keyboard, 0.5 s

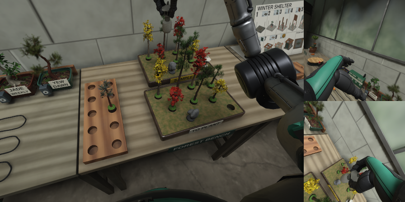R 51 174 508, 18 97 14, -59 0 80, 20, tips 15 27 124, 24 63 125, 6 62 125, -11 42 56, -22 41 51. L -553 124 27, 2 43 90, 90 40 -20, 96, tips 15 12 123, 21 -106 124, 4 -106 125, -13 -107 122, -28 -104 102. Base. Head -17 48. Camera 1382, 1 78 63, 100 -1 0

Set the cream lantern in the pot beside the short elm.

R> d109 r15 s30 e11 x15
